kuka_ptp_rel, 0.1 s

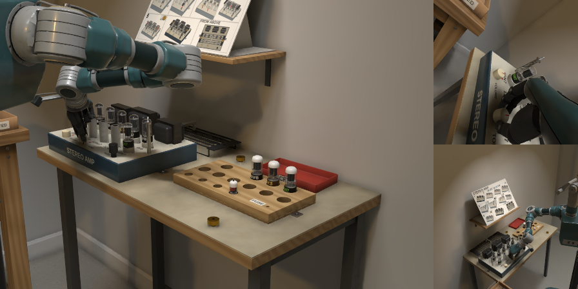R joints 73 21 -102 115 23 -70 62, 454 104 882, 22 -12 -97, 73 68 8, 17, tips 15 30 124, 24 62 125, 6 62 125, -9 40 60, -20 38 55. Torso joints 727. Base. Camera -825 -877 1361, 87 38 -31, 40 -92 1

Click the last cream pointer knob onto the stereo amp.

PTP_REL {A1 -0.23, A2 -0.02, A3 -0.10, A4 -0.18, A5 -0.27, A6 0.14, A7 0.03}
GRIP(2.0)
